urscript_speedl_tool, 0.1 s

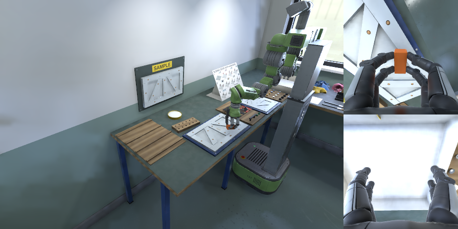R 1245 679 1931, 0 100 0, -72 0 -69, 126, tips 18 -74 147, 18 74 147, -18 74 147, -18 -74 147. L 404 724 1064, 0 100 0, 13 0 -99, 21, tips 19 18 145, 18 -19 145, -18 -19 145, -18 18 146. Base. Camera 809, 0 51 86, 100 0 0

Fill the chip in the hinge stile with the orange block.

speedl(in_tool([0.000, 0.000, 0.000, 0.00, 0.00, 0.00]), a=5) # right
rq_move(0) # right
set_thumb([0.000, 0.000, 0.000]) # right
set_index([0.000, 0.000, 0.000]) # right
set_middle([0.000, 0.000, 0.000]) # right
set_ring([0.000, 0.000, 0.000]) # right
speedl(in_tool([0.008, 0.015, 0.027, 0.00, 0.00, -0.69]), a=5) # left
rq_move(243) # left
set_thumb([0.000, 0.000, 0.000]) # left
set_index([0.000, 0.000, 0.000]) # left
set_middle([0.000, 0.000, 0.000]) # left
set_ring([0.000, 0.000, 0.000]) # left
set_base([0.000, 0.000, 0.00])
